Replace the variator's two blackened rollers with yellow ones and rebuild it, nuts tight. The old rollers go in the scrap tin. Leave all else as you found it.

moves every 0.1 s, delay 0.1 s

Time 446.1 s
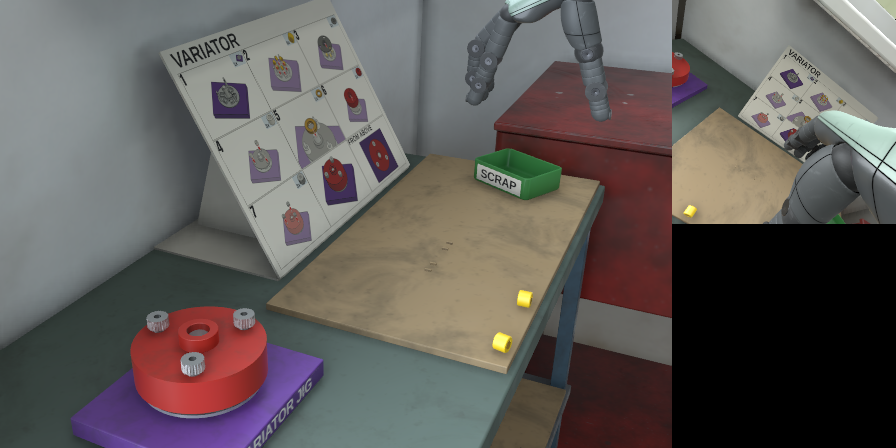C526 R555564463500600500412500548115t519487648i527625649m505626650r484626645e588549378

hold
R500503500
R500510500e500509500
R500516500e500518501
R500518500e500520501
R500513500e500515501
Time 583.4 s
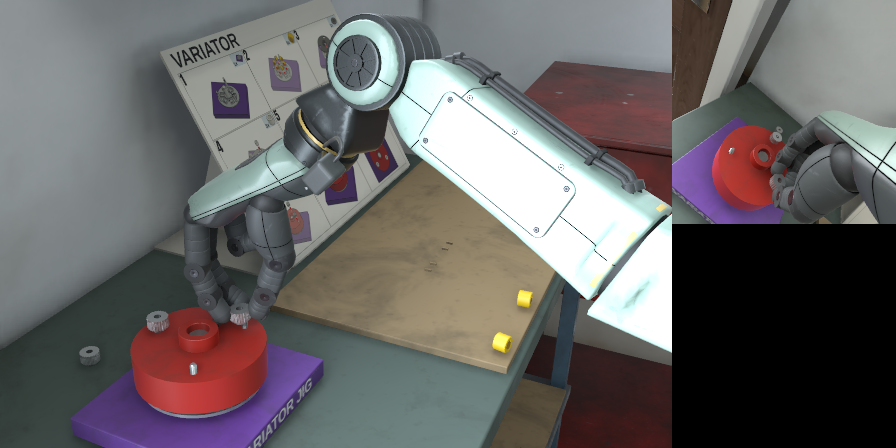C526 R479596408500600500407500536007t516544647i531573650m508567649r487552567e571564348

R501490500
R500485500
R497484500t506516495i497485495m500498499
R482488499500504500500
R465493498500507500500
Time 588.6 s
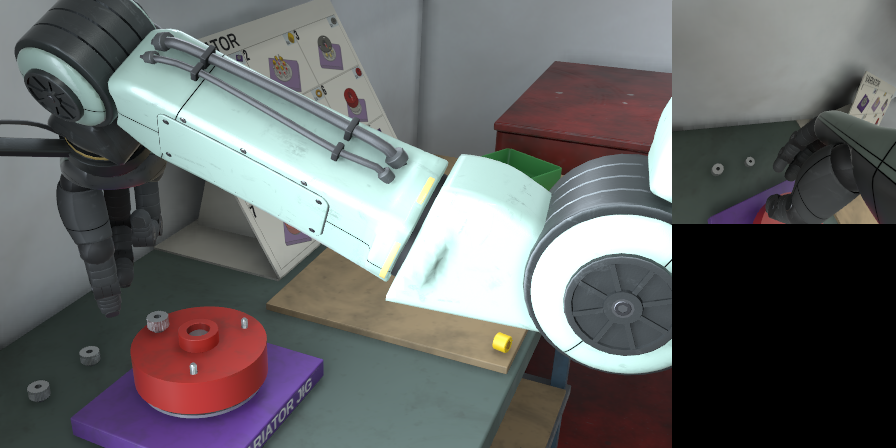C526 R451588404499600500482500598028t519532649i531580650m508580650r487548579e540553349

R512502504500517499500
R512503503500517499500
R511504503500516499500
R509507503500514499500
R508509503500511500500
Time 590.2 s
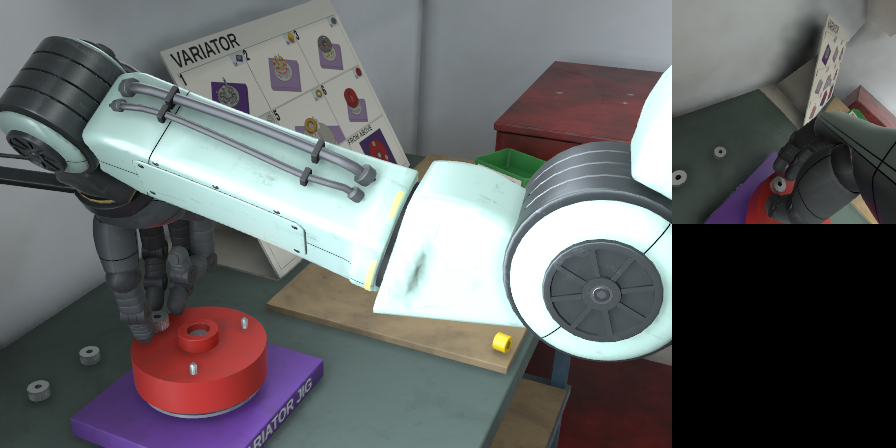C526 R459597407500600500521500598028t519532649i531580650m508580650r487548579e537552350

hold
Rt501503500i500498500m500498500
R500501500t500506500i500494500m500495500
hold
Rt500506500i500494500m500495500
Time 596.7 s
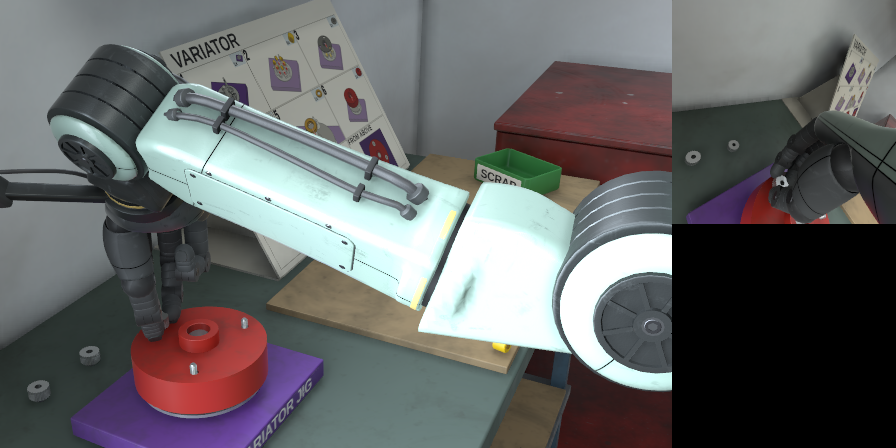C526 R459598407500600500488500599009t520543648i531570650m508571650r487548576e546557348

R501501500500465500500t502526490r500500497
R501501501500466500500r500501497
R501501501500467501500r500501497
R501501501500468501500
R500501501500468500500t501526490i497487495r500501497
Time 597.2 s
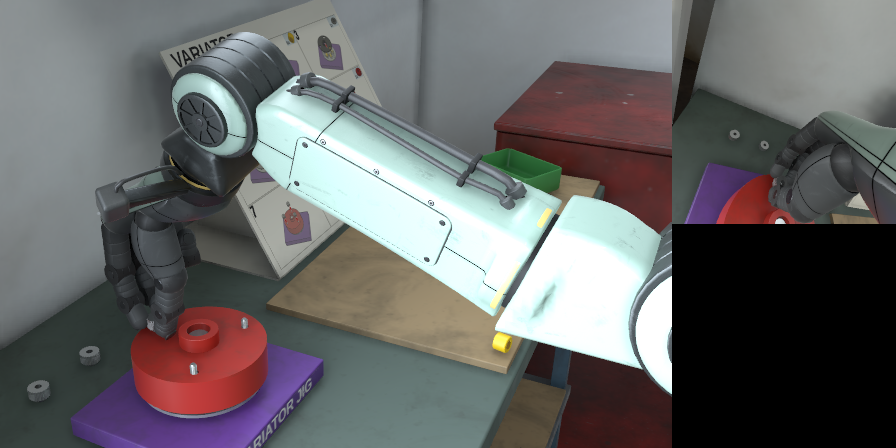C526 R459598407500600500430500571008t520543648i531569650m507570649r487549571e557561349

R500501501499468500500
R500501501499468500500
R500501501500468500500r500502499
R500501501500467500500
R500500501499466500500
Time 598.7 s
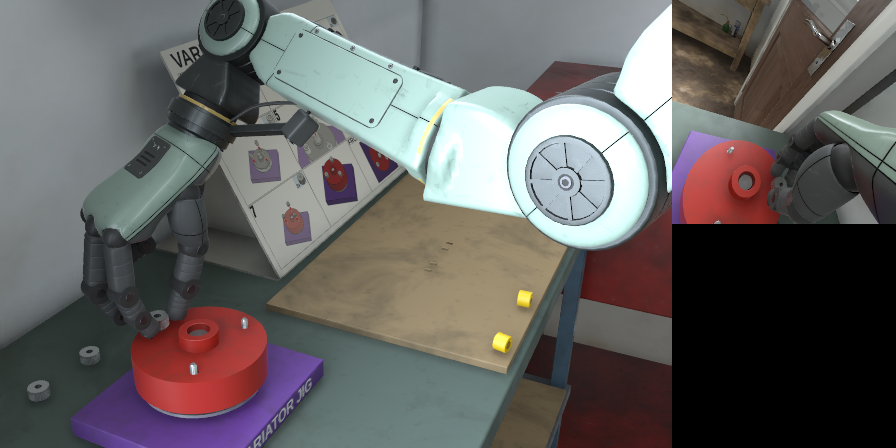C526 R459597408500600500417500444013t520539648i531571650m507572650r487552568e545548372

R500500499500537500500i500505500m500503500
R499500499501536500500t500497500i500503500
R500501500501535500500r500499503
R500501500501534501500m501501500r500497507
R500500499501533500500r500497508
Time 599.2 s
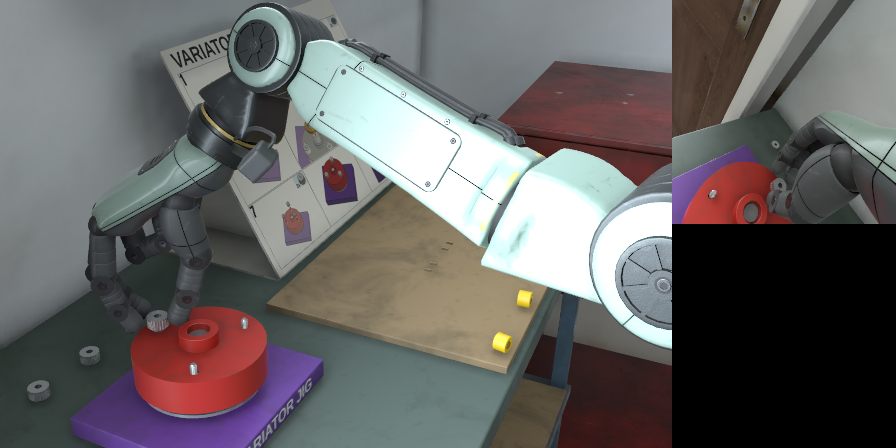C526 R459597408500600500400500509019t520537648i531576650m507575650r487552568e556558359

R500500499501532500500
R500500499500531500500
R500501499500531500500
R500501499501532499500t500498501
R500500499501532499500
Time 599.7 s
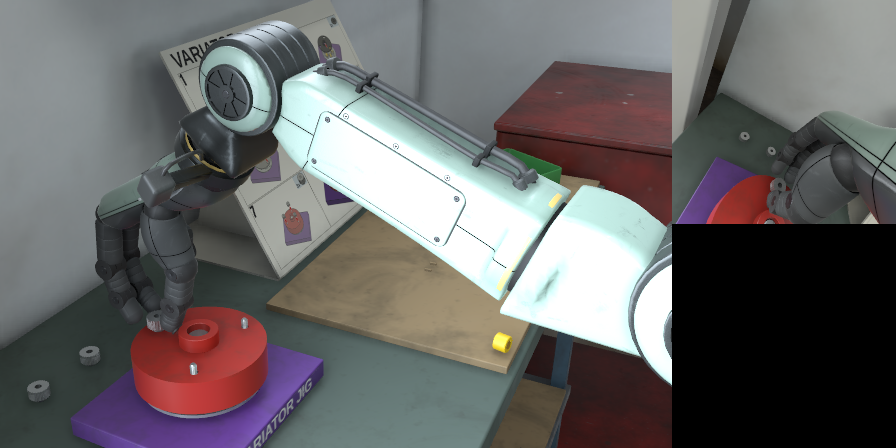C526 R459597407499600499424500565019t520537648i531575650m508576650r487549576e558561351

R500500500501533499500
R500501500501534499500r500500501
R499500500501536499500t500505499i499497500m500497500r500500504
R499500500500538499500t500507499i499495500m500495500
R499500500500535499500
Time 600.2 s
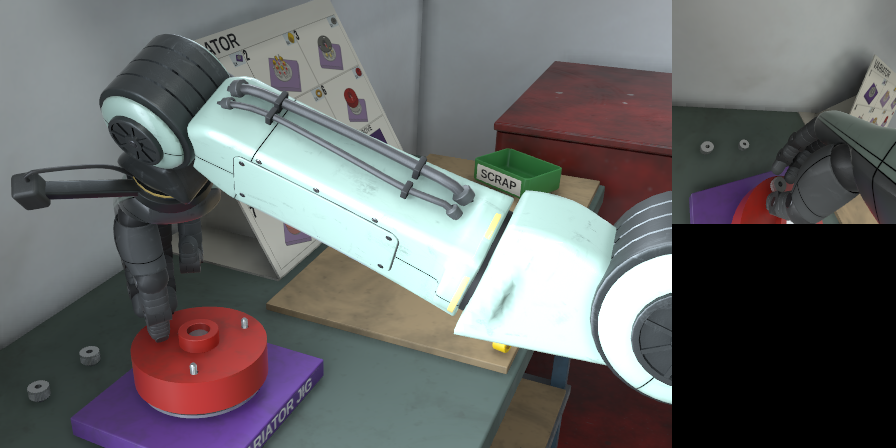C526 R459597407500600500479500598020t520536649i531575650m508575650r487549578e548558348

R499502499500526499500t500501500i500495500m500495500
R500503499500517499500t501502499i500499499m500499499
R500503499t502512496i499495498m500494497r500500497
Rt502522492i498491496m500490494r500500496
Rt503526490i498488496m499487494
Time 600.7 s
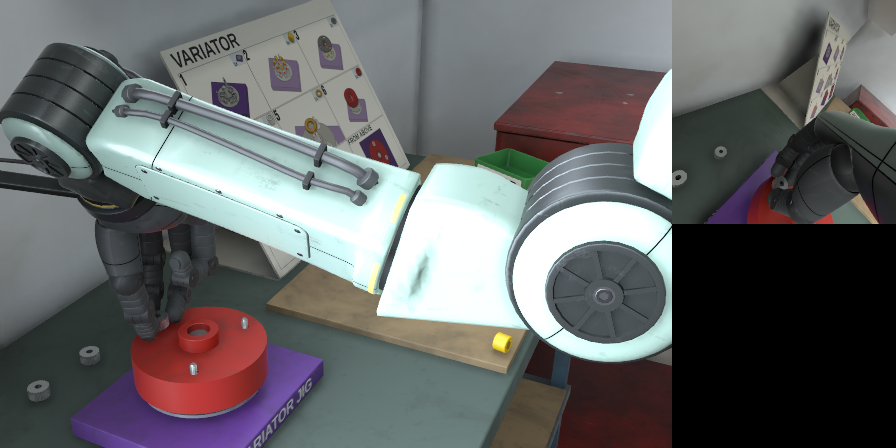C526 R459598407500600500521500598012t520541648i531571649m508572650r487549580e538552350

Rr500500497
R500500499500498500500t502522492i498489496m499488495r500500497
R501501500500491500500t502519494i498490497m500490496r500500497
R501501500500481500500t502518494i498491497r500500497
R501501499500471500500t502517494m500491496r500501497
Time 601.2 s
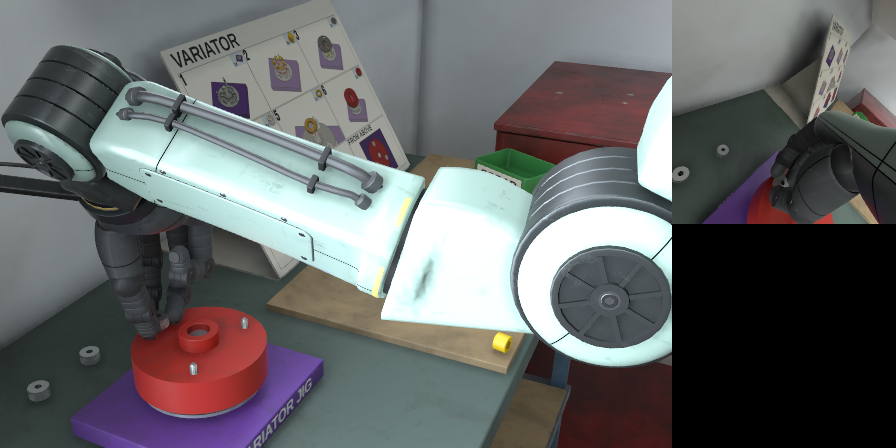C526 R459598407500600500515500599009t520542648i531570649m507571649r487549574e539553349

R501501500500464500500r500501497
R501501500500463500500t501516495i498491497m500491496r500501497
R501501500500465500500r500501497
R501501500500466500500
R501501500499467501500i499492497m500492497r500501498
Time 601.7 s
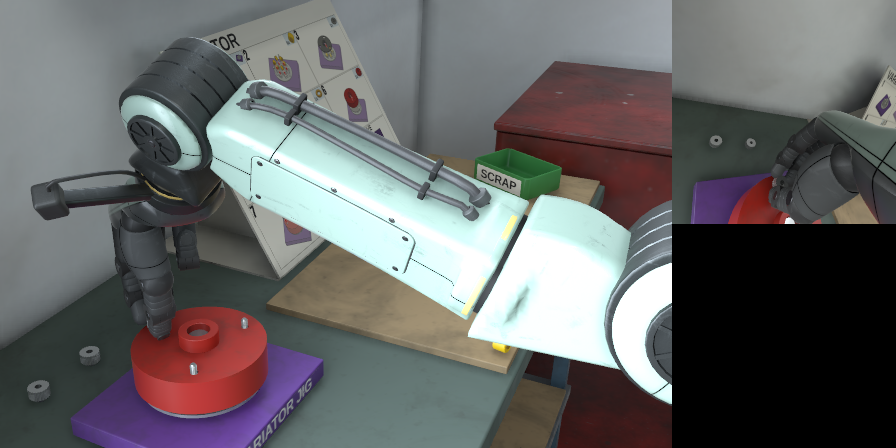C526 R459598407501600500454500589009t520542648i530570650m507571649r487550569e553560348

R501501501499468501500t501516495
R501501501500468500500
R500501501500468500500
R500501501499468501500
R501501501499468501500
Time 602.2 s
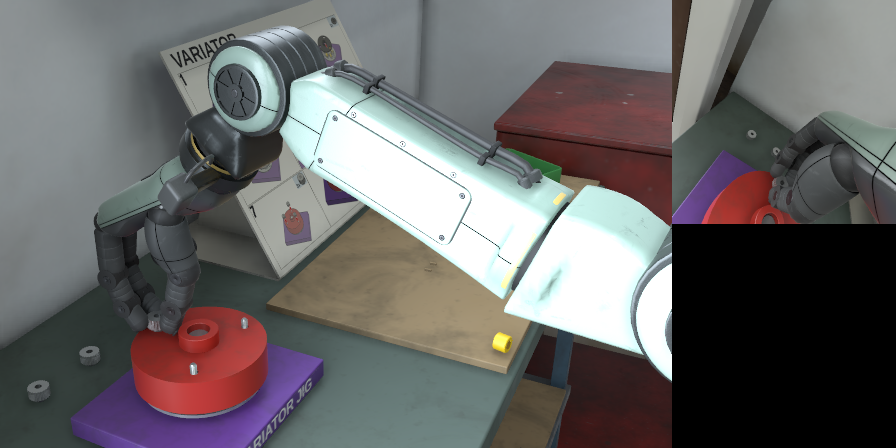C526 R459598407501600501411500545009t520542648i531570649m507571649r487551567e558561352

R500501501500468500500
R500501501500467500500
R500501501499465500500
R500501501499464499500
R500501501499463499500
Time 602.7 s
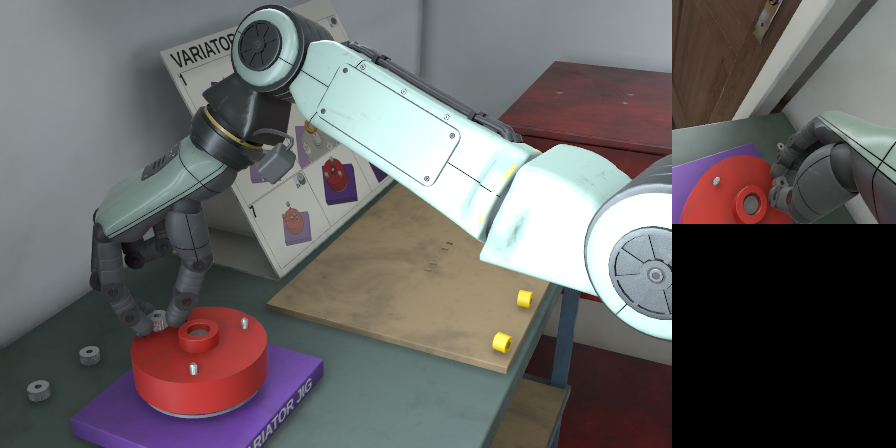C526 R460598407500600501401500483009t520542648i531570649m507571649r487551567e553556363

R500501501499463500500t500512496i499494498m500494497
R499501501499471500500t500504499i499498499m500498499
R499500500500483500500t500499500i500501500m500501500
R499498500500499499500
R499497499500514499500i500501500m500501500
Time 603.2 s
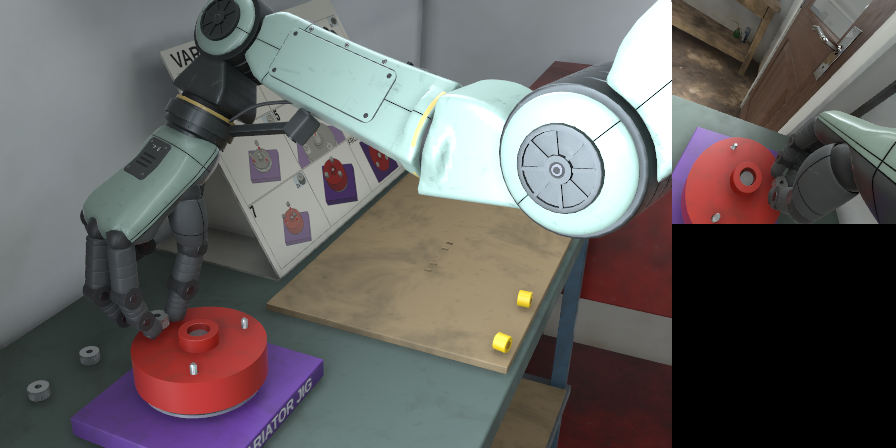C526 R459598408499600500426500433011t520541648i531571649m507571649r487551567e542546375

R499497499500527500500t499500500i500501500m500501500
R500498499500535500500t500498500i500503500m500503500
R500499499500537500500t500499499
R500500499500537501500t500499499
R500501500501536501500t500499500m500501500r500499503
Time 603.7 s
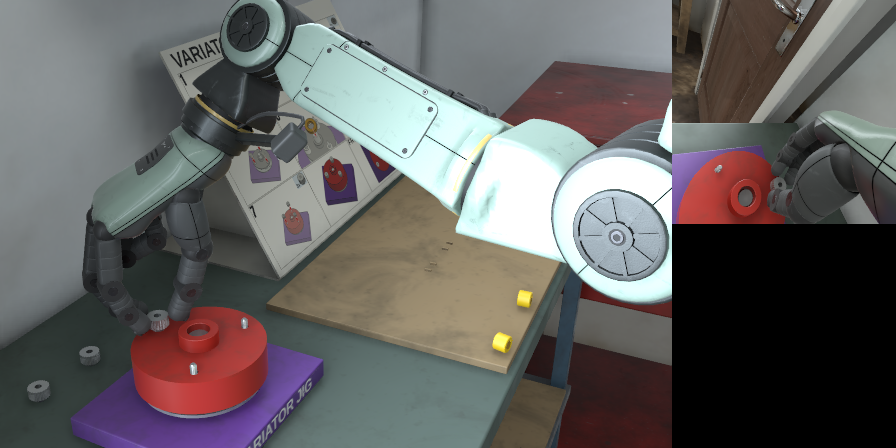C526 R459597407501600500403500477017t520538648i531574649m507574649r487551567e551554365

R500500499501534500500m500501500r500498504
R500500499501533500500i500501500r500499506
R500500499500532500500m501501500r500499506
R500501499500532500500t501498500r500499505
R500501499501532500500t501497501
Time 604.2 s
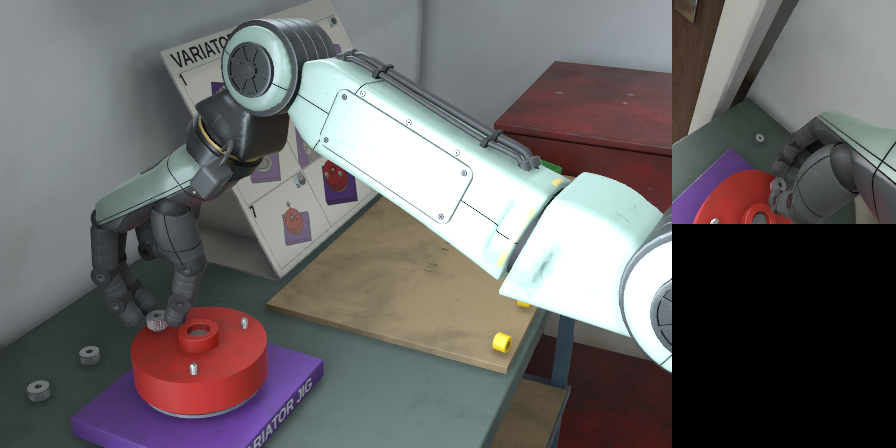C526 R459597407500600499408500540018t519538648i531575649m508576650r487550573e558560354

R500500499501532500500
R499500500501532499500
R499500500501532499500
R499500500501534499500
R500500500500535499500t500502500m500499500r500500504
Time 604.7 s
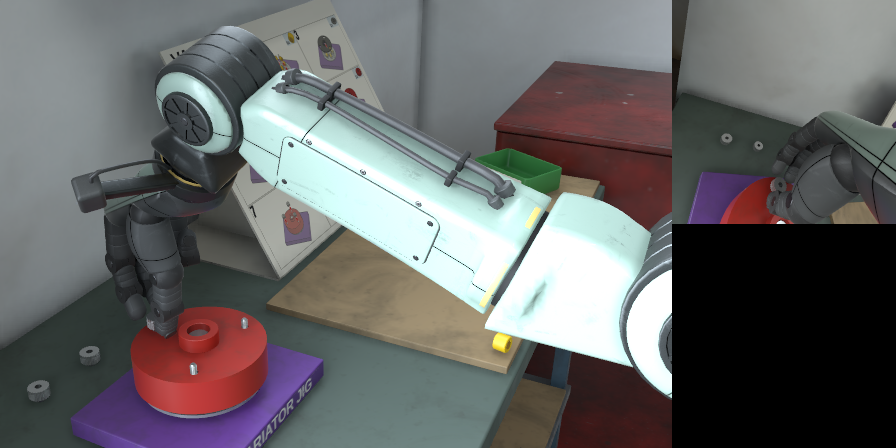C526 R459597407500600500448500586021t520536649i531575649m508576650r487549576e554560349

R499499500500537500500t500506500i499496501m500496501
R499500500501538499500r500500503
R499501499501530499500t500506500i500495500m500495500
R499503499500520499500t500500499i500494499m500494499
R500503499500504499500t500503499i500497499m500497499
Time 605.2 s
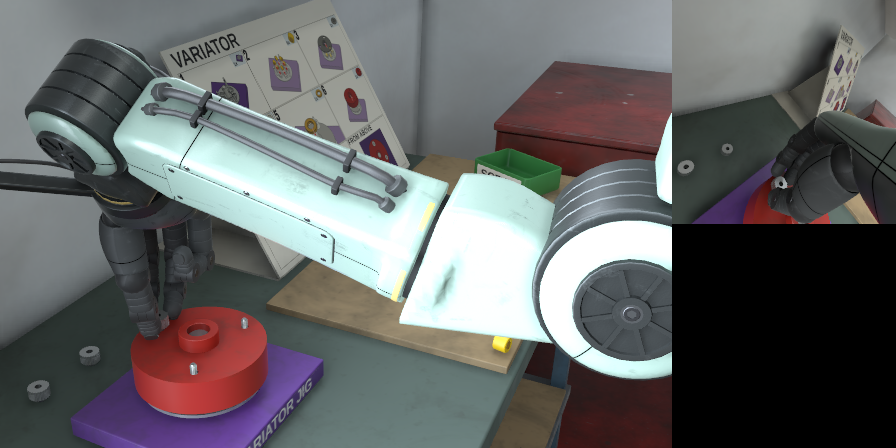C526 R459597407499600500511500599013t519540649i531572651m508573651r487548580e540553349

R500502499500489499500t501511496i499495498m499494497r500500498
R501501498500475500500t502519494i498493497m499492496r500500496
R501501499500466500500t502521493i498491497m499491496
R501501500500463500500t502519494r500500496
R501501500500464500500m500491496r500500497
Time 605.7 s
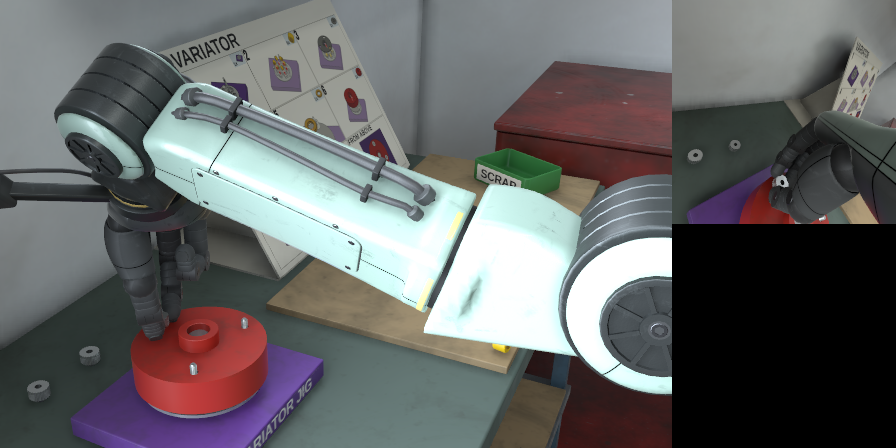C526 R459598407500600500485500599010t520542648i531571650m508571650r487548577e547557348

R501501500500465500500r500500497
R501501500500467501500i498490497r500500497
R501501501500468501500
R501501501499468500500t501518494r500501497
R500501501499468500500
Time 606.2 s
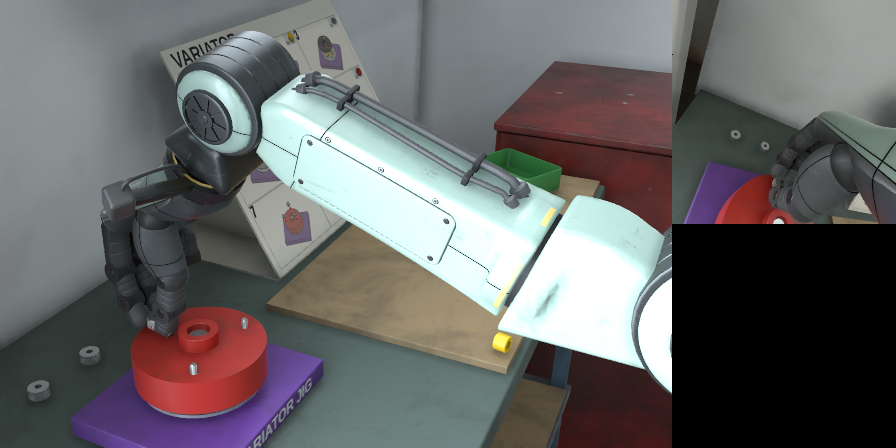C526 R459598407500600501428500569009t520542648i531570650m508571650r487549572e558561350

R500501501500469500500r500501497
R500501501500468500500
R500501501499467500500r500501498
R500501501499467500500
R500501501499466500500
